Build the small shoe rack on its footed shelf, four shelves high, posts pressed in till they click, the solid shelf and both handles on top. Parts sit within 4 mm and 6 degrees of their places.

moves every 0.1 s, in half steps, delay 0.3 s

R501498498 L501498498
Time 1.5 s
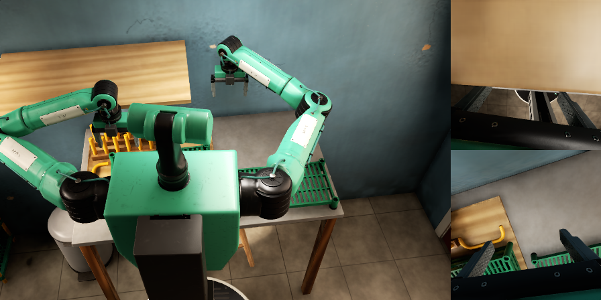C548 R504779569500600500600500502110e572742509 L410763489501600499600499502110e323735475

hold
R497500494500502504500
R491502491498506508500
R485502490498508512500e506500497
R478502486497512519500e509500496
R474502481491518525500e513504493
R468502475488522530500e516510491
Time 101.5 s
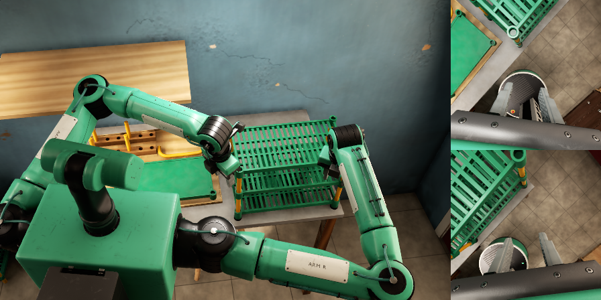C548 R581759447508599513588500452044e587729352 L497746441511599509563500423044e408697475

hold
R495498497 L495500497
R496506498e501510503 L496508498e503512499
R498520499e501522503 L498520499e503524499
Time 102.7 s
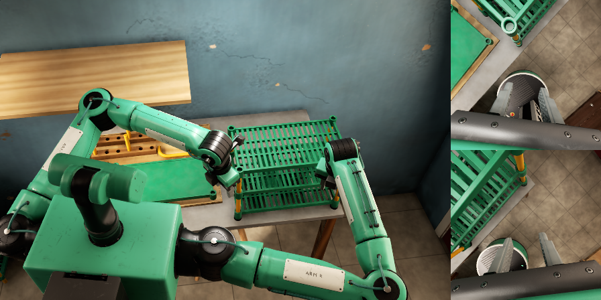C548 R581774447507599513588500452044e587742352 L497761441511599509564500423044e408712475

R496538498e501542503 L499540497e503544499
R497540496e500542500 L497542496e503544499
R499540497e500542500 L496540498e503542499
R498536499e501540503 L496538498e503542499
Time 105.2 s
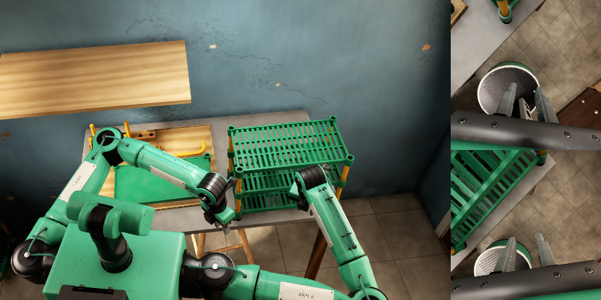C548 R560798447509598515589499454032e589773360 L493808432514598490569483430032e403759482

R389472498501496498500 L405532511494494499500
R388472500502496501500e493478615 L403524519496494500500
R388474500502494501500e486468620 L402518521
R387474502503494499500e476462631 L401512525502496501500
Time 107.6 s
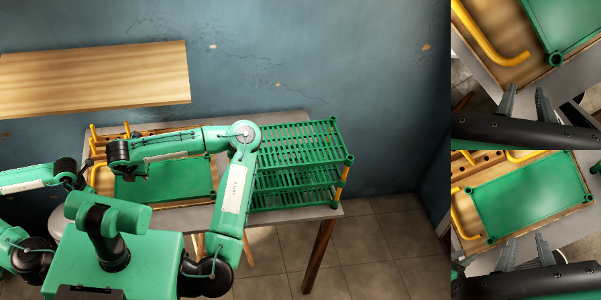C548 R422788478510593536599493492032e507733468 L373824473516599505583489445032e277773435

R427530578507480499500e440538517 L426486569512494502500
R430530580507480499500e442550518 L433482575512492502500
R435532581507480499500 L442480580512492502500
R439534585507478499500 L456478588513490501500
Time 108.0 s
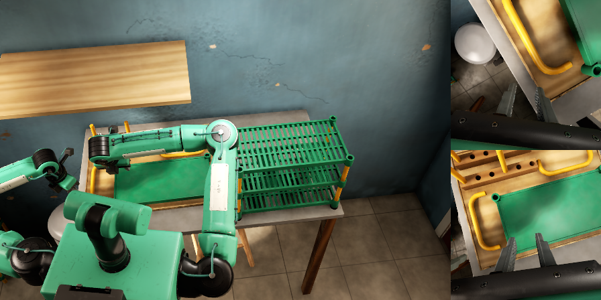C548 R405795493507591541599490505032e491739471 L354822486516598513585493448032e272773424

R443532590507478499500 L473478595513490501500e515490536
R452530595504476500500 L493474599514490499500
R466528598504476502500 L510472597513490498500
R484522603503474504500e478542506 L527472595513488498500
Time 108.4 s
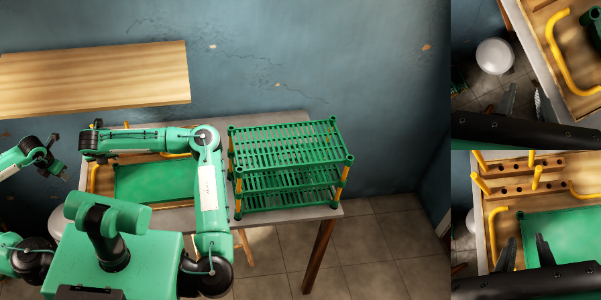C548 R390802512501589545597488520032e479748474 L343818505514596523588498453032e273772427

R503516602502474505500e489538508 L540472593513488498500
R527504600499476506500e510536508 L549472589511490497500
R550498592495478509500e524534511 L554472585510490499500
R565490581494480511500e535526510 L556474577510490499500
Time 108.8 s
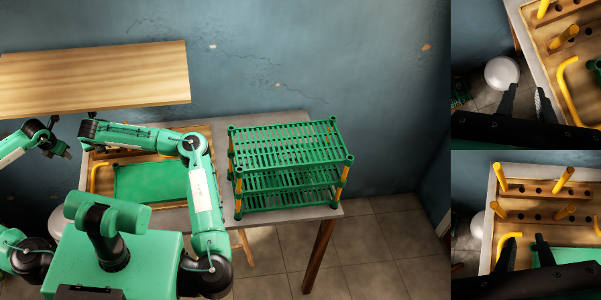C548 R383808530494589546593489535032e474755475 L344814524514594531591500459032e278771437

R568488567493484508500 L555478567508492498500
R556486547494488506500 L543482551506494497500
R541490529495492504500 L531486535505496498500
R524492515 L515490518
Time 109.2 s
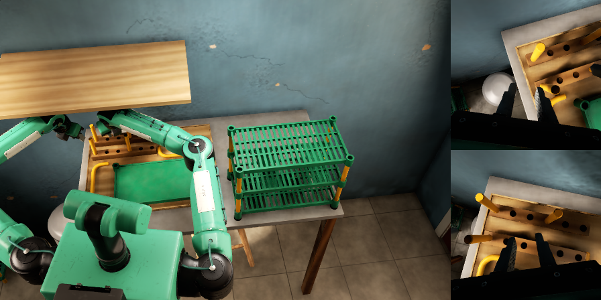C548 R393807552480590540586496552032e481762477 L356808545513591538594500467032e290768455

L507494504503498499500
R502498496502500501500
hold
hold
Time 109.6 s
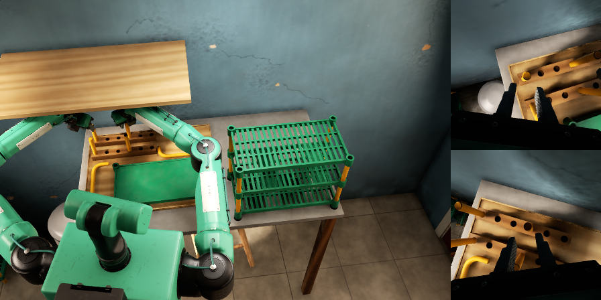C548 R400806558476590536583500556032e483763477 L361806552513590541595500469032e294767459

hold
hold
R504496497 L504498497
L505496498
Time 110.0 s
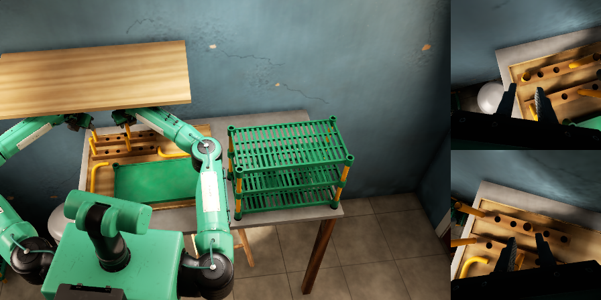C548 R400806558476590536583500556032e484763477 L361806552513590542595500470032e294768459

hold
R504498497
L502498496
hold
R500506504 L503506504
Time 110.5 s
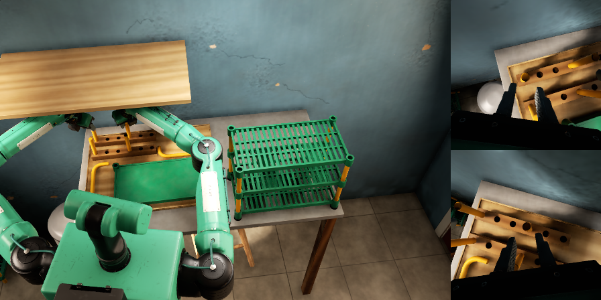C548 R401806558476590536583500556032e484763477 L361806552513590541595500470032e294767460

R496520516 L504520518
R489536524 L506536526
R486548525 L509546530500502500500
R486548522 L509548525e521512521
R489542517 L508542518502500501500
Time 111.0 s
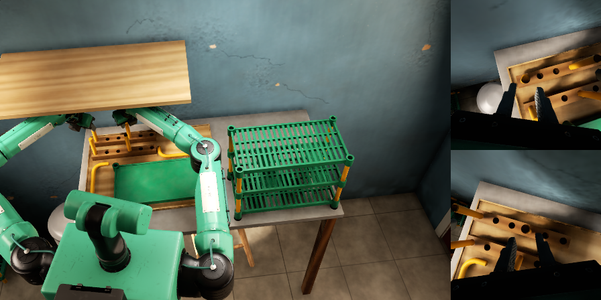C548 R400808560476590536583500556032e482765477 L362808553513590541595500470032e295768461

R495528509 L505524512
R499512502 L504510505
hold
hold
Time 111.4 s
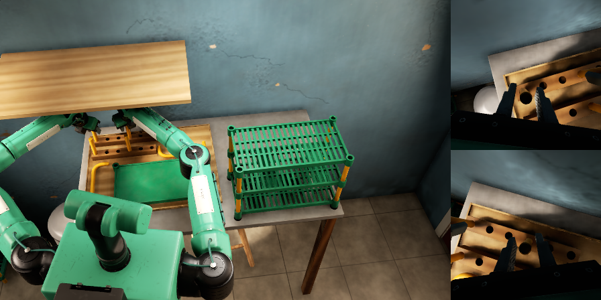C548 R397819566476590536583500556032e472772476 L363820560513590541595500470032e299772465

hold
R502498496500500500468 L501498498500500500468
hold
hold
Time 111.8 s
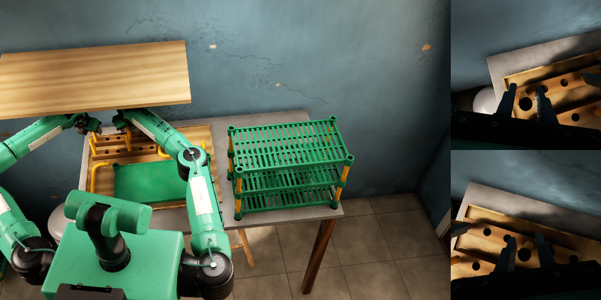C548 R397820566476590536583500556032e472773476 L364820560513590542595500470032e299772465

hold
hold
hold
R502486496 L502488496
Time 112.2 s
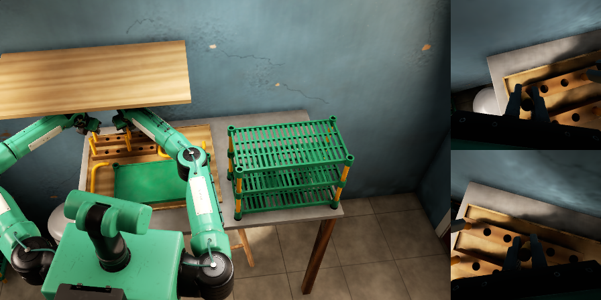C548 R397820566476590536583500556015e471773476 L364820560513590541595500470015e299772465

R502466496 L502472496
R501454494 L500460496
R498456487e492474498 L498458495
R489464471500502500500 L493468487
R479472452503504499500 L483482472498498499500
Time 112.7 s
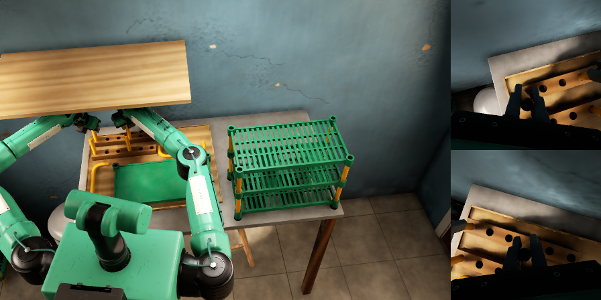C548 R397815566476590536583500556015e471770476 L363816560513590542595500470015e299770465

R470482431504504497500 L471496457497496496500
R463484413504504497500 L464502441496496495500
R465488403504504497500e516474500 L460504428496496495500
R467488399502506496500 L462502420496496495500
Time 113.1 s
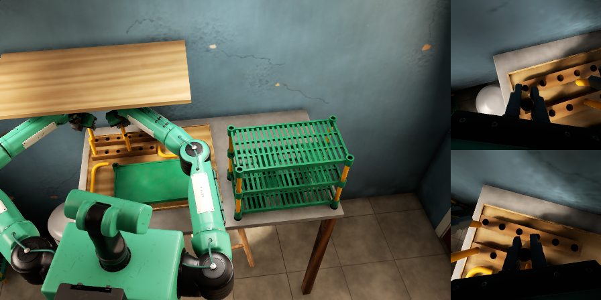C548 R392809556478590538584498554015e476764476 L360812555514590541596499471015e295769460

R472486398501506498500 L466500413497496494500
R478484394501506498500 L472496409
R489480396499508497500e503468495 L482490408497498496500
R502470398499510497500e507458492 L493480409496498495500
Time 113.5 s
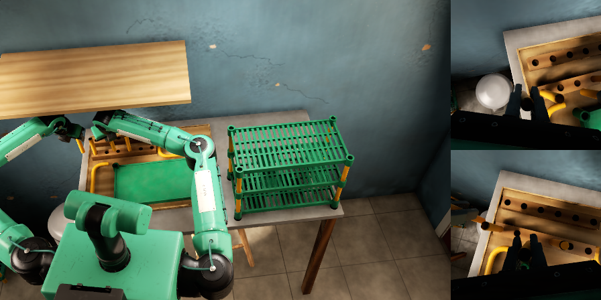C548 R385807538481589541586495551015e479760476 L352813541516590540596495474015e286770450

R516462404496510498500e517464494 L505472412498500495500
R534454414494508499500e529464493 L519462417
R552446426494508499500 L529454422499500497500
R568438439492510498500 L538448427499502497500
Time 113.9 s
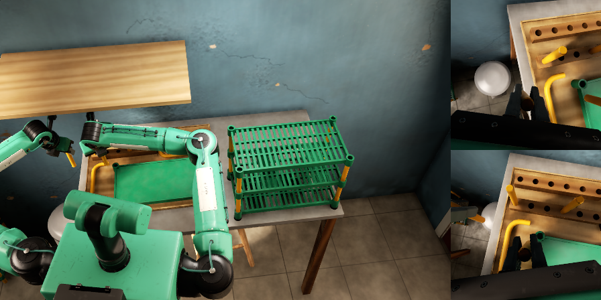C548 R383801513485589543589494544015e483750474 L349809519518590539596491475015e275771432

R578436454492508498500 L546444434
R583436466491508500500 L552444439500502500500
R588438473491508500500e573470483 L557442447502504501500
R590438479491508500500 L559440451503504499500
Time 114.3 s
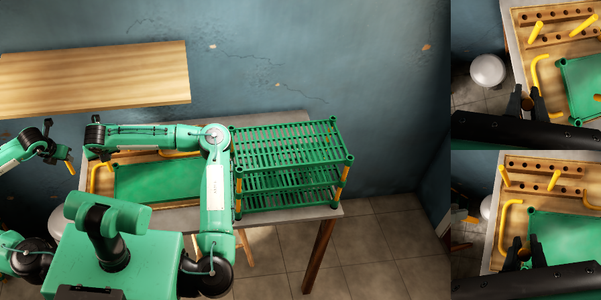C548 R396789500488591539592495539015e495742472 L356799503520590539596490474015e273769427

R593438485493506501500 L563438452503504499500e517466535
R594442490494506499500 L563440457502504501500
R597444494494506499500 L565440461502504501500
R598444497493506501500 L569442463502504501500
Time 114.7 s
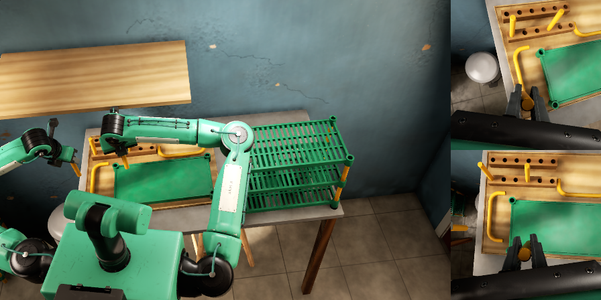C548 R415776495490593535594498534015e512736468 L368786492521589541595490472015e276764433

R598448500493506501500e576492466 L570442464502504501500
R601450503496506500500e573494463 L573442467502504501500
R598454504496506500500e570500464 L573444472503506499500
R599456507496504500500e569504463 L574444474504506500500
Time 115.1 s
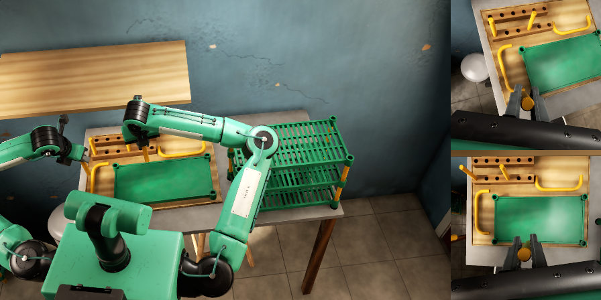C548 R433766494491595531595499530015e525735463 L380776485521589541595492469015e282757442

R603458509497504501500e565506461 L575444475504504502500
R602462510497506501500e562510461 L578448479502504501500e571438541
R603466511497506501500e558512461 L580450483502506501500e575440537
R602468513e554514461 L580452487504506502500e578446536
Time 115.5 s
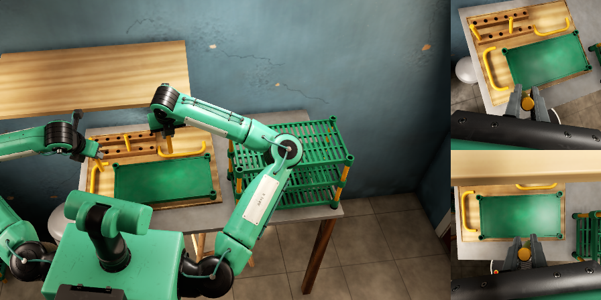C548 R457756495491595529596501527015e544735452 L398762478522588543594493465015e298741456

R603472516500504500500e551514462 L583454491504506502500e582450534
R605476517e547512460 L585456495502506501500e583454528
R604478519501504498500e544498449 L585462499502506501500e582460525
R604480519501506498500e540498452 L586464506502506501500e583466523
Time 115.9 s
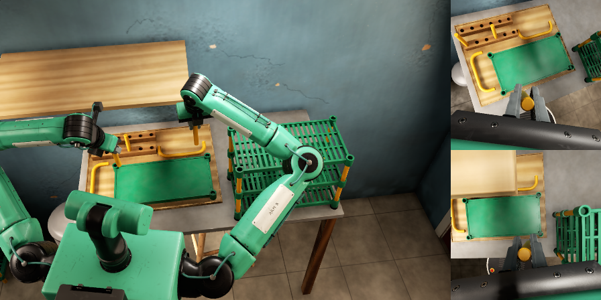C548 R480749498491596527597502523015e557737443 L416752476523587543592495461015e316728463

R601482519503504499500e536510460 L585468511502506501500e584472521
R604488523503504499500e534518468 L587474516502506501500e583478519
R606490524503504499500e530520471 L588480523502506501500
R601492524504504500500e526518473 L585484529502506501500
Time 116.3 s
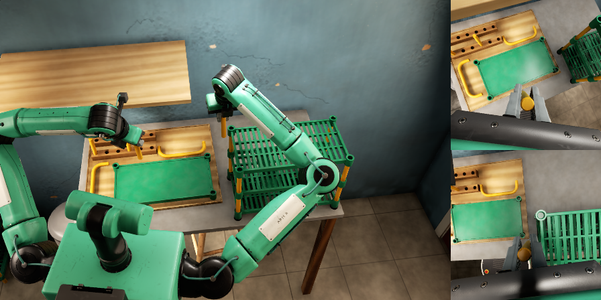C548 R503745503492596528598502521015e566738433 L434744477524588542590496457015e334720468

R601494524e522518478 L581490531502506501500
R598496525504502500500e517516482 L579494535502506501500
R600496526505504498500e515516485 L581496540502506501500
R602498527505504498500e512512486 L580500542502506501500
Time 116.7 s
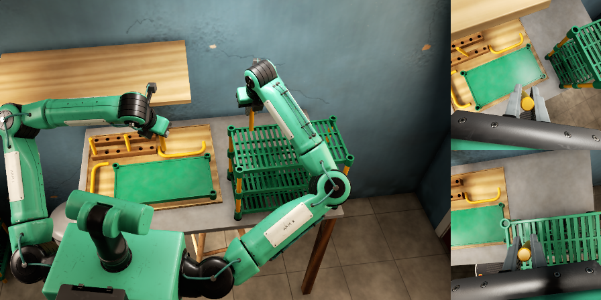C548 R526744508492595531598502519015e572742427 L454741483524588541588498453015e353716471

R601500528505504498500e508512493 L576504544502506501500
R601500528507502499500e507506492 L575506546500506500500
R598500529507502499500e504506497 L573506550500506500500
R601500528505504498500e498504504 L572508551502506501500
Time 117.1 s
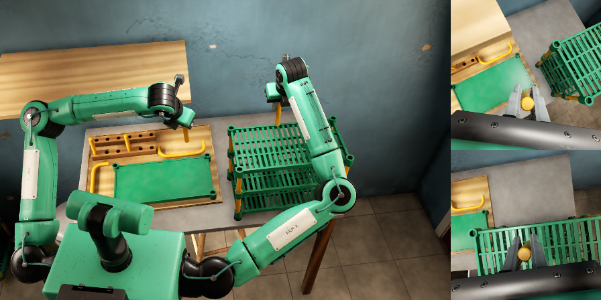C548 R549744514493594534599502516015e575745423 L472741493524589539586499449015e370717472

R598504529505504498500 L570510550501506503500
R598504529507502499500 L572512551499506502500
R594504529507502499500 L566512550500506500500
R588504526506504497500 L557510545502506501500
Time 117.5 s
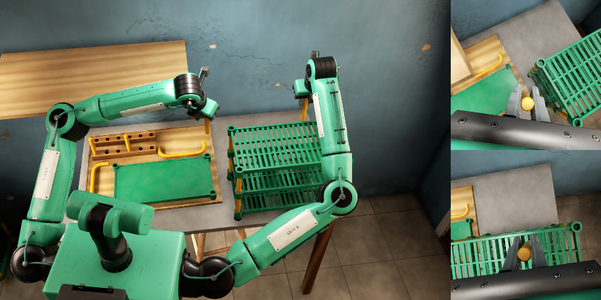C548 R572745521493592538599501514015e575746423 L489743504525590537584500445015e388721472

R573502522506504497500 L546506537
R553500516 L534504526500502500500
R531498510 L519502515
R509496505 L506500506
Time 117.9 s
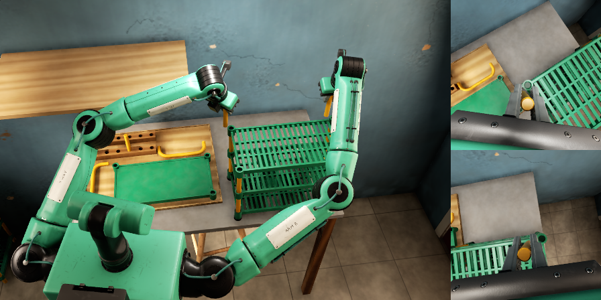C548 R592747526494591542599501513015e572745427 L503746514525590535582500442015e405725469

hold
hold
R497496496502500501500
hold
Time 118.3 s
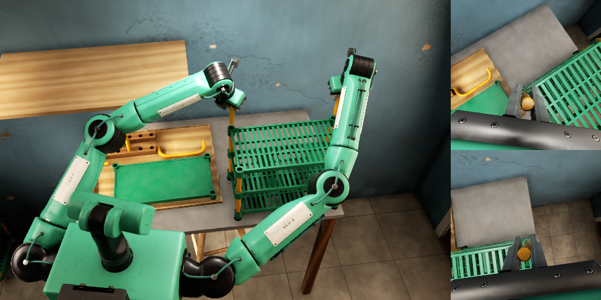C548 R596747528495590543599500512015e570744430 L506747516525590535581500442015e409727467

L496498498
L494498499
hold
hold
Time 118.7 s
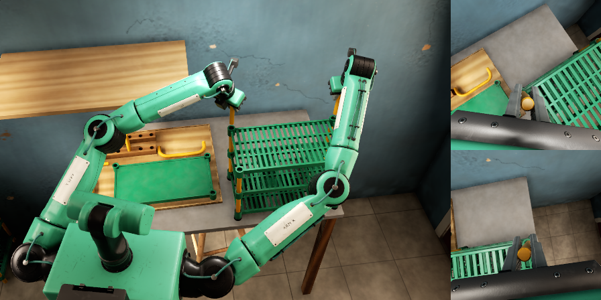C548 R597747528494590543599500512015e571744430 L506747516525590535581500442015e409727467

hold
R495504493 L498506492
R492512489 L497512485
R494518490 L498518487
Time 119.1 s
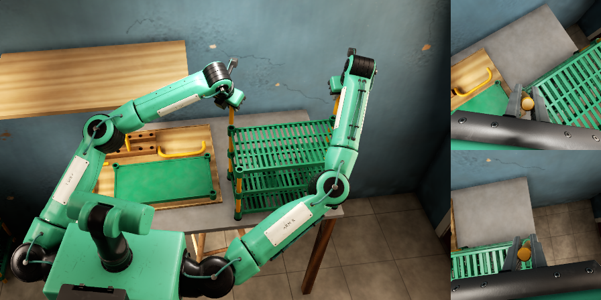C548 R596747528494590543599500512015e571744430 L505747516525590535581500442015e409727467

R496522495e509510491 L497522494
R497526496 L496528498
R496526498 L496528500
R499518497 L497520496500502500500
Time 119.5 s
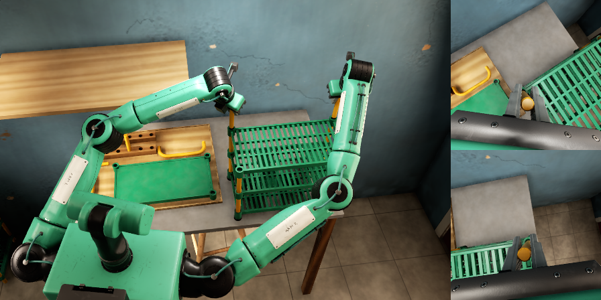C548 R596751527495590543599500512015e574747426 L506751514525590535581500442015e407728469

R499504497
hold
L498504499
R499504497 L498506499
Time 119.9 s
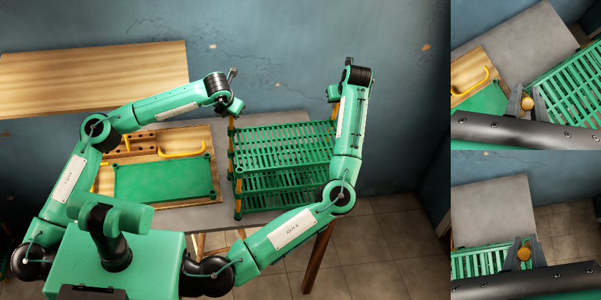C548 R596755527494590544599500513015e575749425 L505754515526590536581500441015e405729471

R499514497 L498516499
R499526497 L498526499
R500528500 L498528499
hold
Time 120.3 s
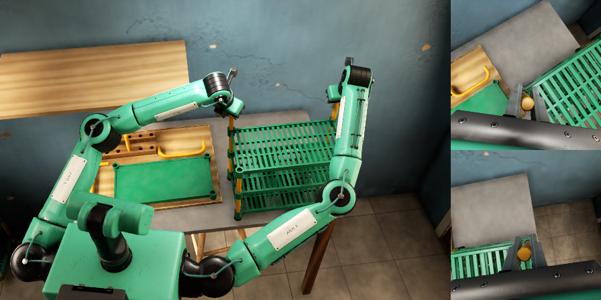C548 R596755527494589544599500513015e576750424 L505754515526590536581500441015e405730471

L502528501
hold
R503524499496500500517 L502526501498500504517
R502514501 L502514501
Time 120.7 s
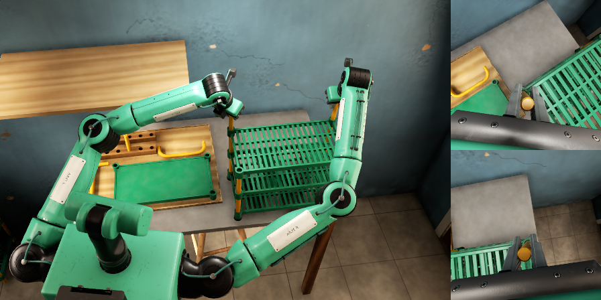C548 R595755526495589545599500513015e576750424 L505755514527589536581499441015e405730471

R502502501 L502492501
R495476497 L496474495
R491474488 L490480490
R495476481 L487482486501500498500
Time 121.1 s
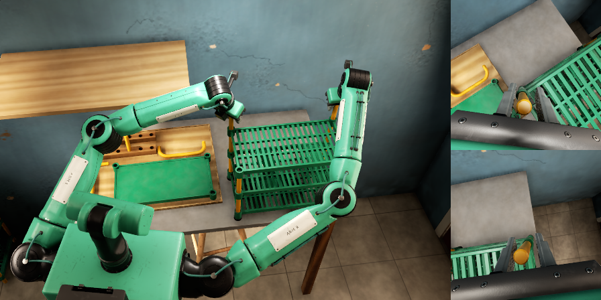C548 R597758528494590543599500513032e575751425 L506757516525590535581500441032e406730471

R501470473 L486478483
R504460463 L483466477
R502454460 L478460470
R487466465498502499500 L474462469
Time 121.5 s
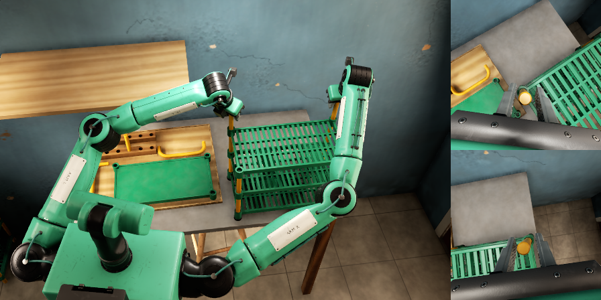C548 R596752524495590543599500513032e576749423 L504752513526590535581500441032e404728471

R466482474 L471472475502498501500
R443496480497502496500e510504482 L460482478503498499500
R425504479496502495500e511506481 L447488475504496500500
R406508476494502494500e509508484 L431490471507496499500
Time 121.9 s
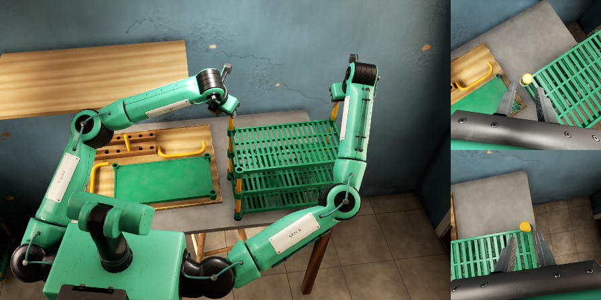C548 R593745517495590543599499512032e577747420 L499745507525590536581501442032e399723470

R395510474494502494500e506508494 L422490468507496499500
R393512475494504494500e502504496 L416494470507496499500
R393514478494504494500 L417496472507496499500
R396514477493502496500 L417500472506494501500
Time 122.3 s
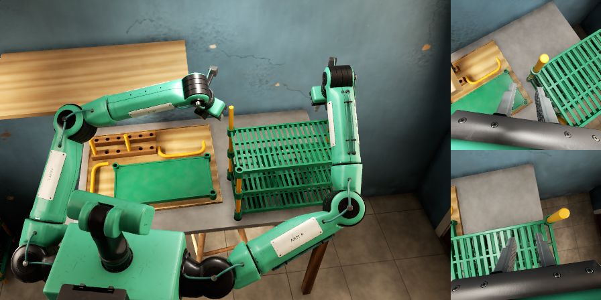C548 R575747513500592539599495510032e580749415 L486743502525588542583503444032e383719472

R395516479493502496500 L416502474508494502500
R395518479496502495500 L415504476508496502500
R394518480496502495500e484486525 L414506478507496499500
R393518482494504494500 L415510480505496498500
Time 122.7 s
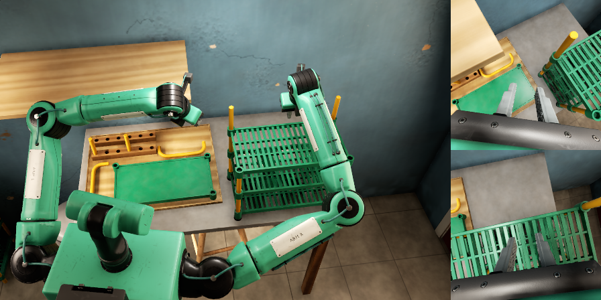C548 R552751508505594535599491507032e579748417 L468742496523585548585507448032e366717472

R393518482494504494500 L414514482504496500500
R396520481496502495500 L415518488504496500500
R396520481496502495500e469478540 L419522489504498500500e422516489
R396520481496502495500e460458535 L420528492504498500500
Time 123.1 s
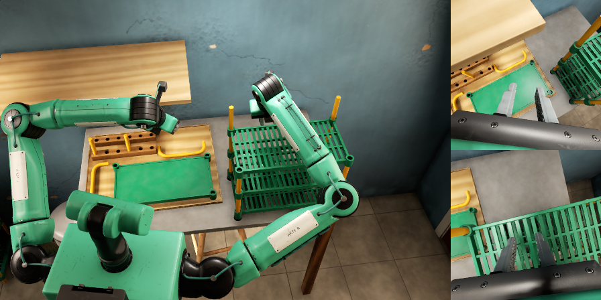C548 R530755505511594531599487505032e575745424 L449745492522582554586509451032e348718471

R395520483496502495500e455458539 L418532496504498500500
R397522484496502495500e451470548 L420536499503498499500
R396526486496502495500e444464547 L425538504503498499500
R397528489496502495500e437456543 L427542508
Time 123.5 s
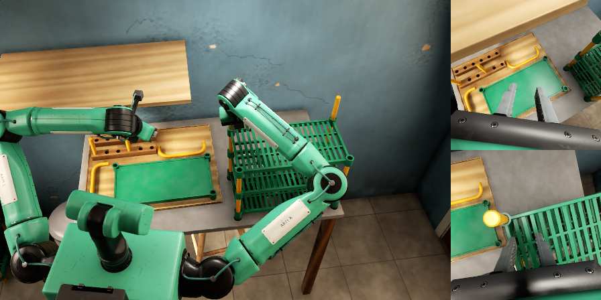C548 R507760501515595528599483504032e567738432 L432751491521579557587511453032e330723468

R398526487498500495500e431464546 L427544508
R398528490500500496500e430480553 L428548510500500500500
R399532492500502496500e426488555 L432550515
R400536495500502496500e420490554 L436552517501500498500
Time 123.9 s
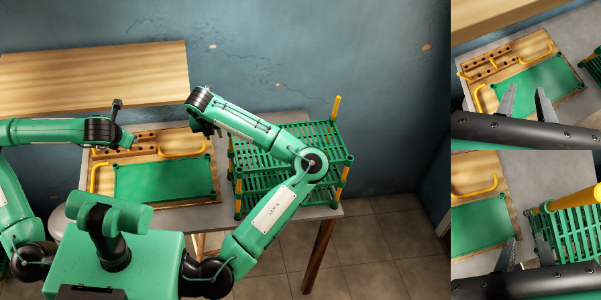C548 R485766499520595526598479503032e554730442 L416761493521578559588511454032e314732464

R402538496500500496500e416494552 L437552518
R402540499500498496500e413500550 L438552521498500499500
R403542501502498496500e412504547 L441554524
R407546508504498497500e412510543 L444554526498502499500
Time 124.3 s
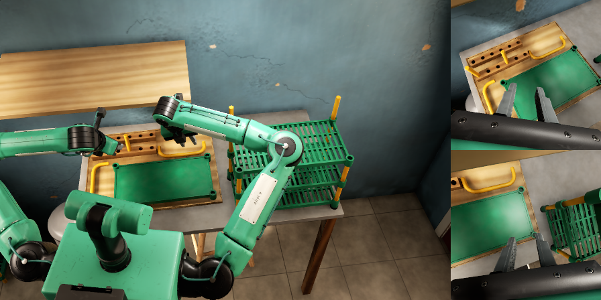C548 R463774499524594525597475502032e536727453 L401772497522577559588511454032e299744458

R409550511505498498500 L445554529497502501500
R415552517507498499500 L447552530497502501500
R416554524509496500500 L448552533496502500500
R419558531509494500500 L447552537494502499500
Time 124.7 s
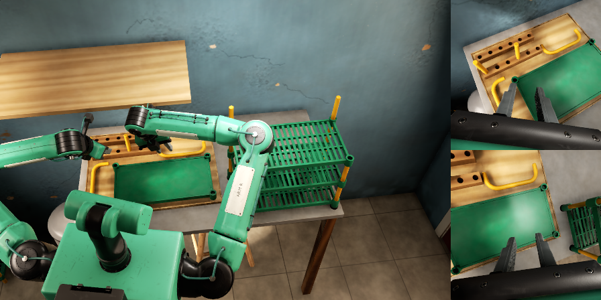C548 R442784501527592527596472502032e517728463 L388784504523579558588510453032e288755450

R424558538511492501500e425532525 L450548541493502501500
R427554549511492506500e435540523 L452544546493502501500
R430548560512492511500e448556524 L454540550490502501500
R434540573511490517500e461560522 L456534558487502502500
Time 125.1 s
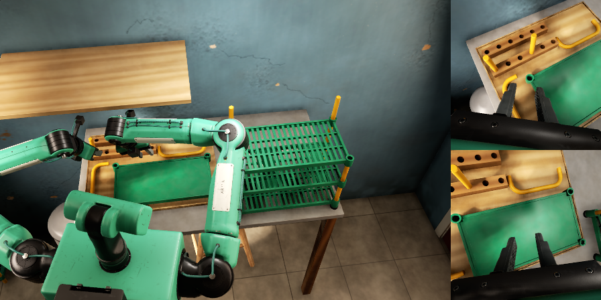C548 R424797509526590534596471504032e499735469 L377796512524581554587507451032e282763443

R440528583508490523500e471552516 L462526561486502504500
R452510588505490528500e481546514 L470516559486502504500
R461500583502490529500e490538510 L475508553487502502500
R475494566503492524500e492532510 L485502540490502501500
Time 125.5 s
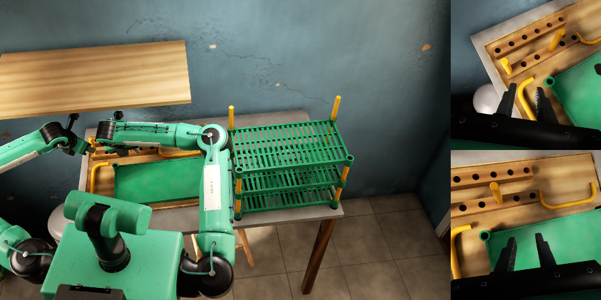C548 R411806522516590541598479508032e491744473 L368803523524585547586504449032e281765442

R483490548504494518500 L489500528492502502500
R494492524 L495498513
R501494507
R503496499501500503500
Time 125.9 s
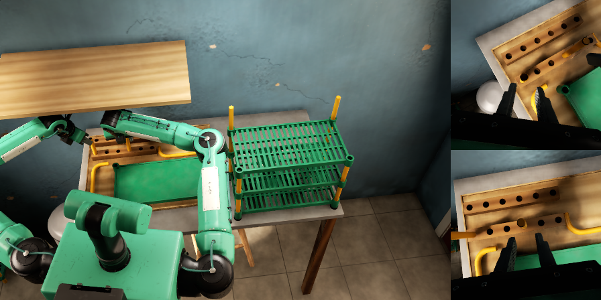C548 R402806539496590542599498514032e487753475 L363806535524590537584500446032e286765449

hold
L503498499
hold
L503498499
